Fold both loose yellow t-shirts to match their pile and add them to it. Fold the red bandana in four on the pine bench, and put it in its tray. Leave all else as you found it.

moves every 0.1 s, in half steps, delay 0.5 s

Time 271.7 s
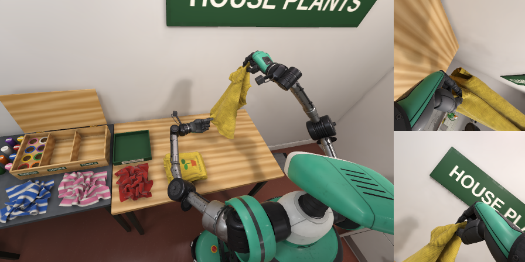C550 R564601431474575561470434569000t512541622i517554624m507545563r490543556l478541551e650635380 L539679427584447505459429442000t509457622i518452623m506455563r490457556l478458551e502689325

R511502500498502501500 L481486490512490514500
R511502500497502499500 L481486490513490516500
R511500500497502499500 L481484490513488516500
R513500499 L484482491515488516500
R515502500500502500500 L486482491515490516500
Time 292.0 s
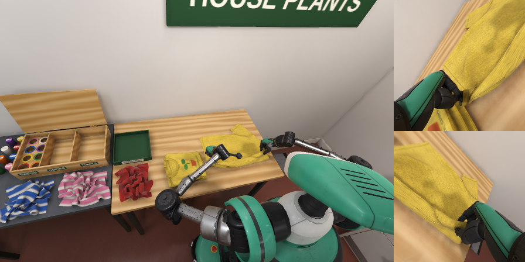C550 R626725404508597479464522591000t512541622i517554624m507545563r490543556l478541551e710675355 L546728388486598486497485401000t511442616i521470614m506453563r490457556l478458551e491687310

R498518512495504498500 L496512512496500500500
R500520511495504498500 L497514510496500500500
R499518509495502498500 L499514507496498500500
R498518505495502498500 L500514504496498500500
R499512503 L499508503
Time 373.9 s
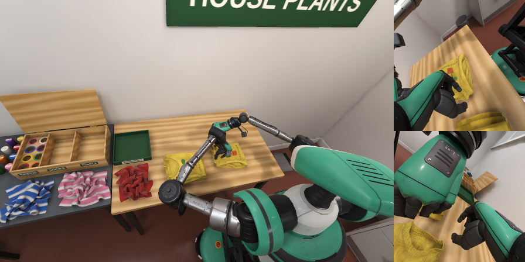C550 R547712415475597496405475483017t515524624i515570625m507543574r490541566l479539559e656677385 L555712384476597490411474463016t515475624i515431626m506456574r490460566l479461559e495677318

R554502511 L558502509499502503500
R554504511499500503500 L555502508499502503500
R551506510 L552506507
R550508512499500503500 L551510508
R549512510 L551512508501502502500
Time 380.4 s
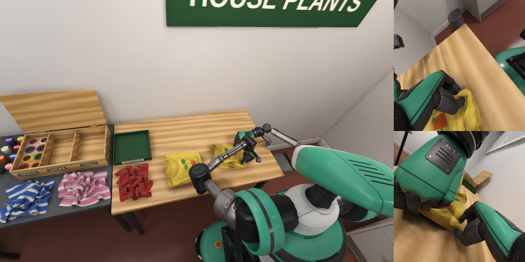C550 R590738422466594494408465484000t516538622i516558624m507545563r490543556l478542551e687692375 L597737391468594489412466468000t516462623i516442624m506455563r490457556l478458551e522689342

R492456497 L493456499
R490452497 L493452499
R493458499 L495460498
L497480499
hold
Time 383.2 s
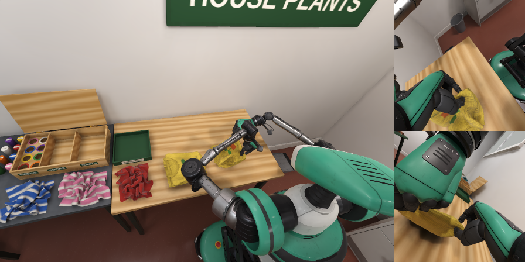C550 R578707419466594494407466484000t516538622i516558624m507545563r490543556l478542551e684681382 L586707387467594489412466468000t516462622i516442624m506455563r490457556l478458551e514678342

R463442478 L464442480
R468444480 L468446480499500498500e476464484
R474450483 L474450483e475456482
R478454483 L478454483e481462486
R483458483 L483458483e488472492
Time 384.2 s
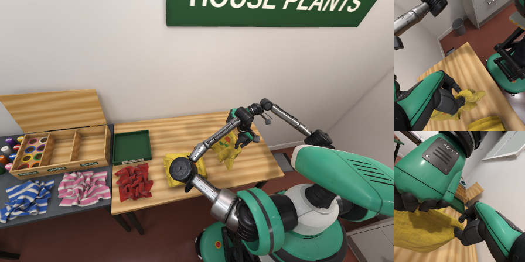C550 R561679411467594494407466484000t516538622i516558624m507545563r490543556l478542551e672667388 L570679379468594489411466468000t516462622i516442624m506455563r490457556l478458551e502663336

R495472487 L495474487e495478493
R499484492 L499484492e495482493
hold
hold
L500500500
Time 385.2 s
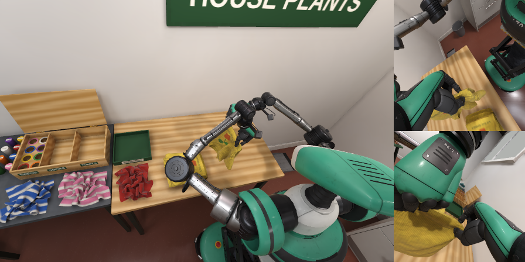C550 R557666405466594494407466484000t516538622i516558624m507545563r490543556l478542551e668661389 L565666373468594489412466468000t516462622i516442624m506455563r490457556l478458551e499653332

hold
hold
hold
hold
hold
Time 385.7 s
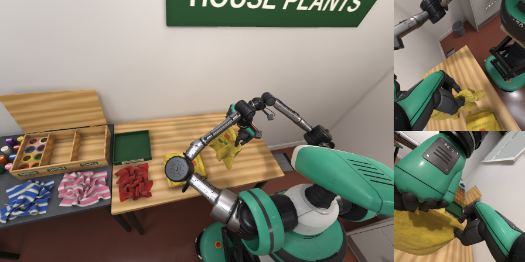C550 R557666405466594494407466484000t516538622i516558624m507545563r490543556l478542551e668661389 L565666373468594488412466468000t516462622i516442624m506455563r490457556l478458551e499653332

hold
hold
hold
hold
hold
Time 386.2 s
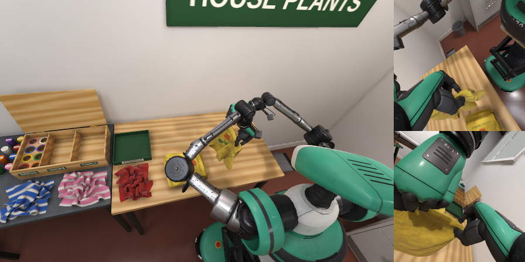C550 R557666405466594494407466484000t516538622i516558624m507545563r490543556l478542551e668661389 L565666373468594488412466468000t516462622i516442624m506455563r490457556l478458551e499653332

hold
hold
hold
hold
B500501500
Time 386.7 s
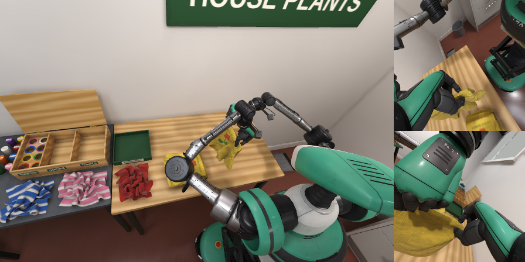C550 R557666405466594494407466484000t516538622i516558624m507545563r490543556l478542551e668661389 L565666373468594488412466468000t516462622i516442624m506455563r490457556l478458551e499653332

B500507500
B500516500
B500527500
B500537500
B500545500
B500552499
B499557499
B499560499
B499562500
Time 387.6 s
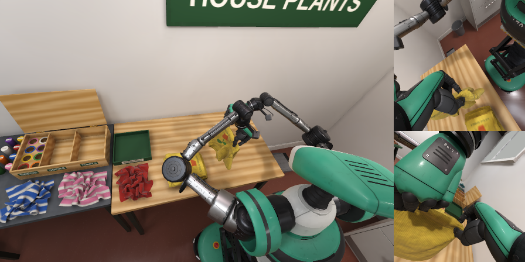C550 R553666404466594494407465484000t516538622i516558624m507545563r490543556l478542551e663661388 L561666372467594488412465469000t516462622i516442624m506455563r490457556l478458551e493653331

B500562500
B500561500
B500557500
B500553500
B500546500
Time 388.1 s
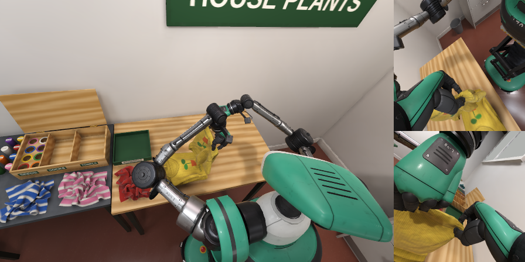C550 R527666397466594494407466484000t516538622i516558624m507545563r490543556l478542551e637661381 L535666365468594488411466469000t516462622i516442624m506455563r490457556l478458551e468653324

B500538499
B500528500
B500519500
hold
hold
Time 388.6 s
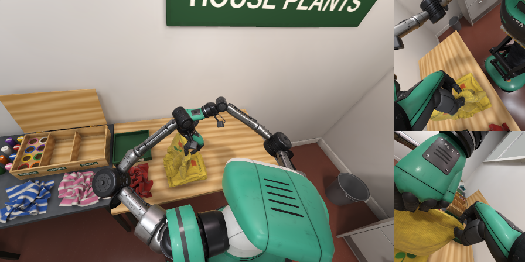C550 R497666389467594494407466484000t516538622i516558624m507545563r490543556l478542551e609661373 L505666357468594489411466469000t516462622i516442624m506455563r490457556l478458551e439653316

hold
hold
hold
hold
hold
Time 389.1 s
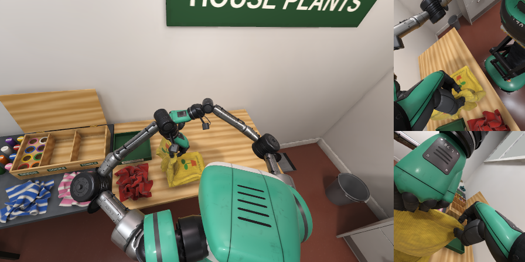C550 R484666385467594494407466484000t516538622i516558624m507545563r490543556l478542551e596661370 L492666354468594489411466469000t516462622i516442624m506455563r490457556l478458551e426653313

hold
hold
hold
R497500499 L497500499
R484500493 L484500493
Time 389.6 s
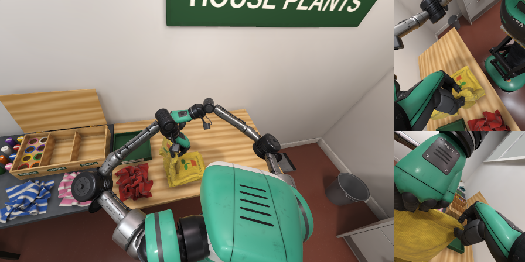C550 R485666386466594494407466484000t516538622i516558624m507545563r490543556l478542551e596661370 L493666354468594489411466469000t516462622i516442624m506455563r490457556l478458551e427653313

R471500488 L472500485
R463502483 L465502484
R464504484 L467504483
R469506487 L471506486
R477508490 L476508488
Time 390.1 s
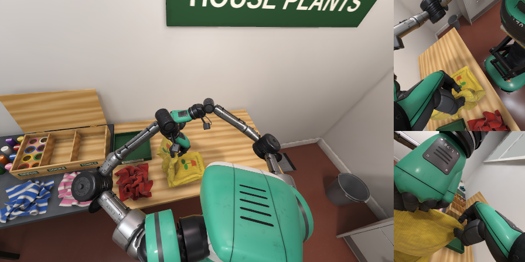C550 R485666386466594494407466484000t516538622i516558624m507545563r490543556l478542551e596661370 L493666354468594489411466469000t516462622i516442624m506455563r490457556l478458551e427653313

R481508490 L481510490
R484510493 L484510493
R487516494 L487514494
R491522495 L491522495
R494528496 L494530496
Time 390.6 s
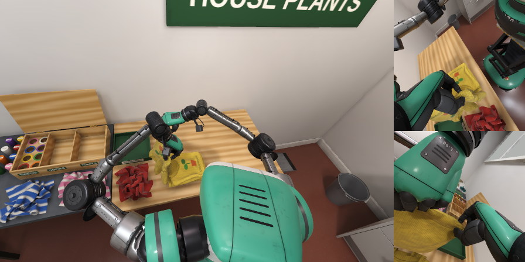C550 R477667383467594494407466484000t516538622i516558624m507545563r490543556l478542551e590661370 L485667350468594489411466469000t516462622i516442624m506455563r490457556l478458551e422654306

R495532498 L495534498
R495534498 L497534499
R497532499 L497530499
R504528500e510510498 L504526500
R512524504e515508500 L510524503
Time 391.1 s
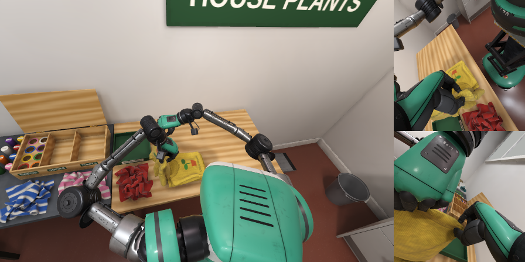C550 R473671381467594494407466484000t516538622i516558624m507545563r490543556l478542551e587662370 L482671349468594489411466469000t516462622i516442624m506455563r490457556l478458551e419656301

R521518504e522508500 L521520504
R529518508 L529518508
R537514511 L537514511
R539514512 L539514512
R526508507 L527508508
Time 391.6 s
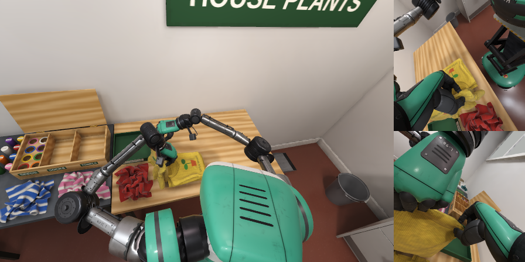C550 R472679381467594494407466484000t516538622i516558624m507545563r490543556l478542551e588666369 L481679348468594488411466469000t516462622i516442624m506455563r490457556l478458551e418659298

hold
hold
hold
R500498500
L502500499
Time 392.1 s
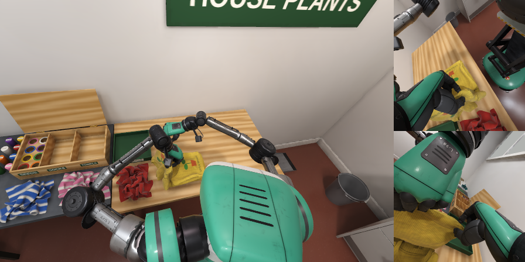C550 R480683383466594494407466484000t516538622i516558624m507545563r490543556l478542551e595669369 L488683351468594488411466469000t516462622i516442624m506455563r490457556l478458551e421662303

hold
hold
hold
hold
hold
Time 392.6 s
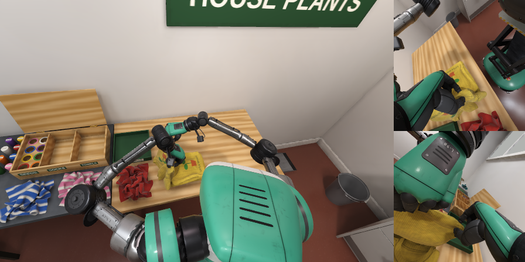C550 R481684383466594494407466484000t516538622i516558624m507545563r490543556l478542551e596670368 L489684351468594489411466469000t516461622i516442624m506455563r490457556l478458551e422662304

hold
hold
R515508505 L514508503
R529516508 L529516508
R538522513 L538522513
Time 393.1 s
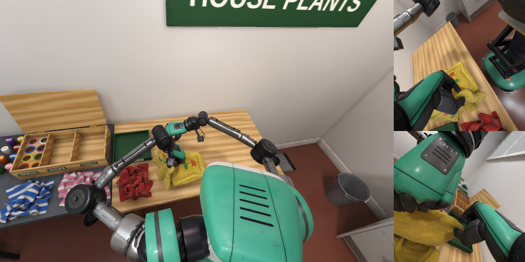C550 R481684383466594494407466484000t516538622i516558624m507545563r490543556l478542551e596670368 L490684351468594489411466469000t516461622i516442624m506455563r490457556l478458551e422662304

R538524513 L539522512e517502526
R537524511 L537524511
R536524509 L537524511
R537524511 L537526511
R537526511 L537526511
R538528513 L537528511
R538530513e530508490 L538530513
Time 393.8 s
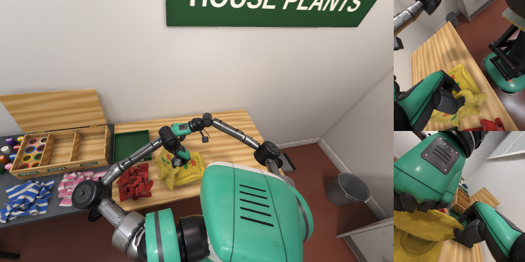C550 R488688385466594494407466484000t516538622i516558624m507545563r490543556l478542551e602672367 L496688353468594488411466469000t516461622i516442624m506455563r490457556l478458551e425663309

R538532513 L538532513
R538532513 L538532513
R537534511 L537532511
R538532513 L537532511
R538532513 L535534512
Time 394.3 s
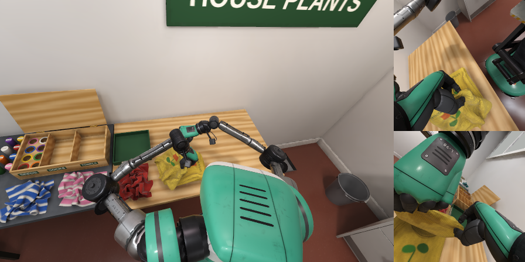C550 R497694388466594494407466484000t516538622i516558624m507545563r490543556l478542551e609676365 L505695356468594488411466469000t516461622i516442624m506455563r490457556l478458551e430666316

R535532512 L535532512
R535532512 L535532512
R535532512 L535530512
R535530512 L533532513
R532530511 L532530511
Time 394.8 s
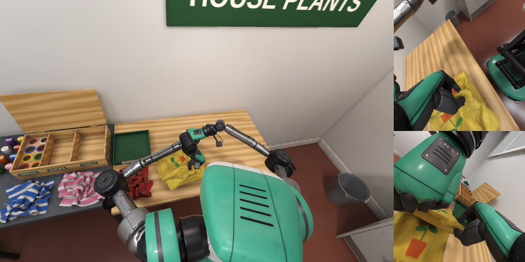C550 R506703391466594494407466484000t516538622i516558624m507545563r490543556l478542551e617679361 L515703359468594488411466469000t516461622i516442624m506455563r490457556l478458551e436669321

R530528511 L530528510
R526526511 L527526508
R523524508e512500493 L523522508
R519520505 L519522505
R517516506 L515518505
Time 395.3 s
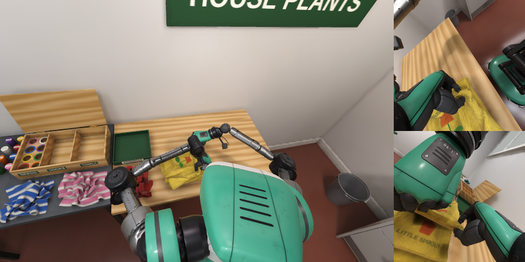C550 R515711394466594494407466484000t516538622i516558624m507545563r490543556l478542551e622682357 L524711362468594488411466469000t516461622i516442624m506455563r490457556l478458551e443673326

R512516504 L512516504
R508510503 L510508503
L504504500
R500500500
hold
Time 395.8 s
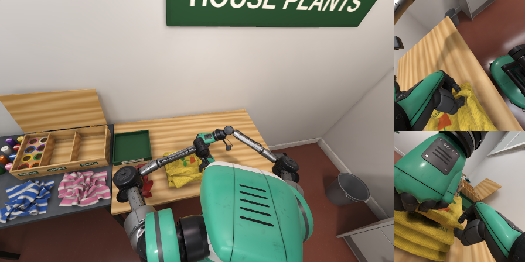C550 R522717396466594494407466484000t516538622i516558624m507545563r490543556l478542551e626683355 L530718364468594488411466469000t516461622i516442624m506455563r490457556l478458551e448676328

hold
hold
hold
hold
hold
hold
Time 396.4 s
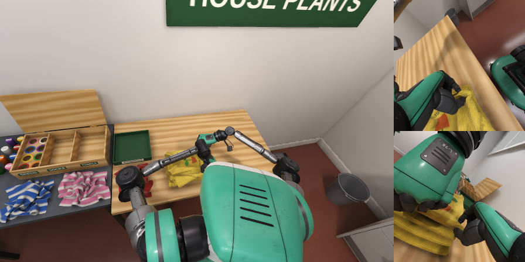C550 R524720397466594494407466484000t516538622i516558624m507545563r490543556l478542551e626684354 L532720365468594488411466469000t516461622i516442624m506455563r490457556l478458551e450677329

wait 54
R502498499 L502498499
R503498501 L503498501t500492498
R504498500t500505499i501494499m500500502r500499502l500499501 L504498500t500496499i501506499m500500502r500501502l500501501
Rt500497501i500501501m499499507r500499503l501499504 Lt500503500i500499500m500501507r500501503l501501503
R504498500t499489502i499509502m499499506r500497508l501498507 L504498500t499512501i499492501m500501506r500502508l501503506
Rt499492501i499505501m499499508r500498505l500499504 Lt499508502i499495501m500501509r500502505l501502505
R504498500t500488501i499510501r500499503 L503498501t499512501i499491501r500501503
R504498500i499507500m500500505r500500502l500500502 L503498501t500508501i500493501m500500505r500500502l500500502
R504496500t500494500i500506500r500499503 L504496500i500494500r500500502
R503492501 L504492500l500500502
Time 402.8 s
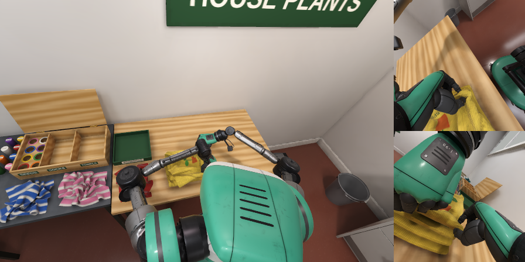C550 R524720397466594494407466484001t516536623i516559625m506544567r490542558l478541553e627684354 L533720365468594488411466469000t516463623i516440624m506456566r490458558l478459552e451677329

R504488500r500500502 L504490500r500500502
R505486502l500499501 L505486502l500500502
R507482501 L507480501r500501501
R507476501 L507474501r500501501e506482510
R507466501 L509468501
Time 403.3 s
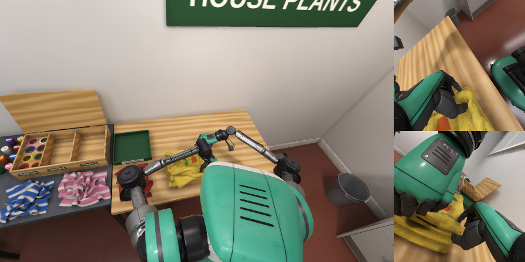C550 R525719397466594494407466484019t515523624i515571626m506543574r490540565l478540558e627684354 L534719365468594488411466469019t515477625i515429626m506456574r490459564l478461558e451677330

R509460501l501500500 L510460503
R510452503 L512452502
R512450502 L510450503500498500500
R507462501499504498500 L500462500502488499500
R502480499500508496500 L486478497505478496500
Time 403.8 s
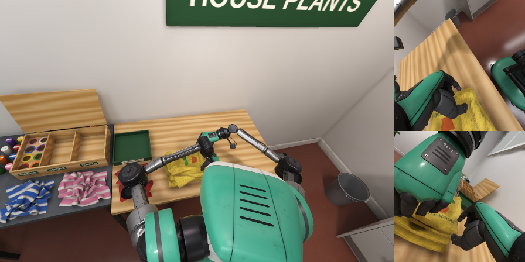C550 R527715398466594494407466484020t515522624i515571626m506543575r490540566l478539560e628682354 L535714366468594488411466468020t515478625i515429625m506456574r490460566l478461560e453675331

R497490499500512496500 L474490493509472494500
R496490501500512496500e509484501 L467492494508472493500
R496490501500512496500 L465490494508470493500
R496490501500512496500 L465490493508470493500
R496488501500512496500 L462488492509472494500
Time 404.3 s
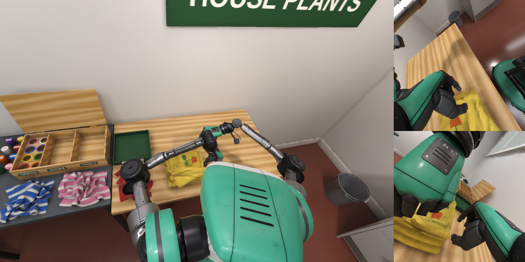C550 R529704398467594495407466486020t515522624i515571626m506543575r490540566l479539560e630679355 L537704366469594488413467464020t515478625i515429625m506456574r490460566l478461560e455670334

R498488501499512496500 L460488490509472494500
R499486503499514496500 L458488491509470494500
R496486501500514496500 L457488489506470493500
R497486503500512494500 L456486492506470493500
R496488501500512494500 L455486490509472494500e461490462
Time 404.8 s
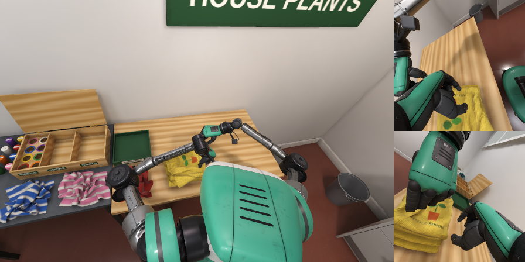C550 R528702399471596498405470496020t515522624i515571626m506543575r490540566l479539560e632676355 L529702365479597488423476440020t515478625i515429625m506456574r490460566l478461560e445671328

R496488501500512496500 L458486491509472494500
R496488501500512496500 L460486490509472494500
R498488501500512496500 L462488492508470493500
R496488501500512496500 L461490490506470493500
R498490501500512496500 L464490491506470493500
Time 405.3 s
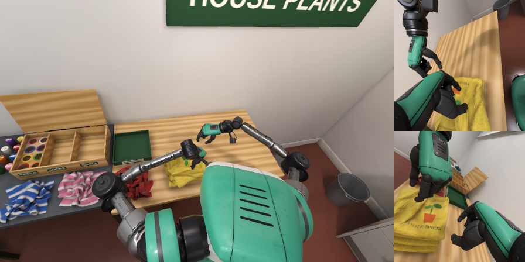C550 R528699400475597501403475507020t515522624i515571626m506543575r490540566l479539560e632673355 L518699363487599490440484421020t515478625i515429625m506456574r490460566l478461560e434671319

R496490501500512494500 L468490491509472494500
R498490501500512494500 L472492494509472494500
R498492501500512496500 L476492494507472495500
R498494501499508498500 L485496495505480496500
hold
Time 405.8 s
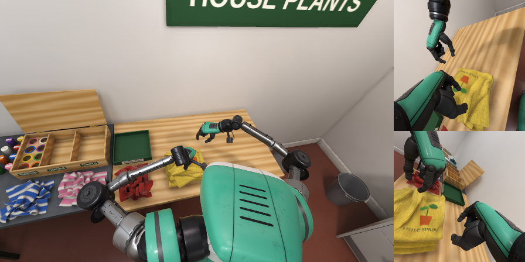C550 R527696401479598503404479518020t515522624i515571626m506543575r490540566l479539560e632671356 L508696361495600495462493408020t515478625i515429625m506456574r490460566l478461560e426669309

L500500500
hold
hold
B499501500
B497506500
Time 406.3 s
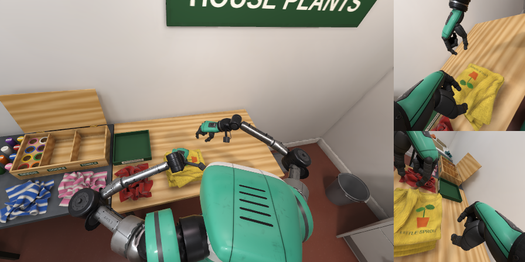C550 R527694401483598505405482526020t515522624i515571626m506543575r490540566l479539560e632669357 L503695359500600500482500402020t515478625i515429625m506456574r490460566l478461560e422669303

B494514500
L497498497 B490522500
B487529501
B484536501
R499498496 B481542501
B479546500
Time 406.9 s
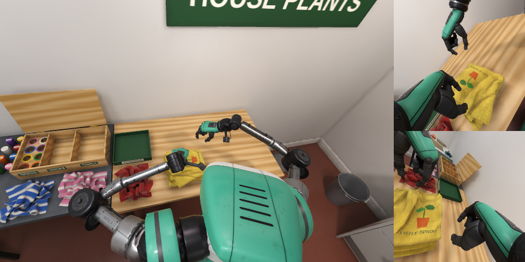C550 R526695401483598504405482526020t515522624i515571626m506543575r490540566l479539560e631669357 L503695359500600500482500402020t515478625i515429625m506456574r490460566l478461560e421669302

B478549500
B477551500
B476552501
B477551501
B478549501
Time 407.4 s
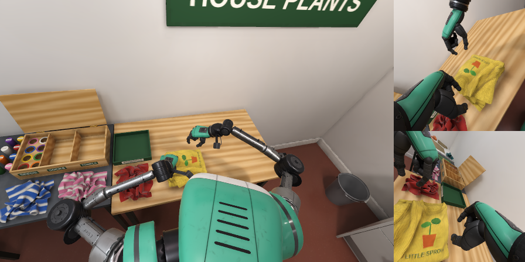C550 R513695390483598504405482526020t515522624i515571626m506543575r490540566l479539560e618669346 L489695349500600500482500402020t515478625i515429625m506456574r490460566l478461560e408669291

B479545500
B481541500
B484536500
B487530501
B490523500
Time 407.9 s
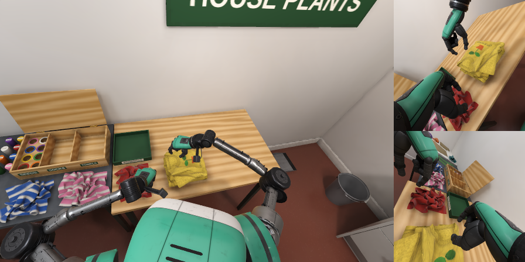C550 R491694372483598504405482526020t515522624i515571626m506543575r490540566l479539560e596669329 L467694330500600500483500402020t515478625i515429625m506456574r490460566l478461560e386669273

B493515500
hold
hold
hold
hold
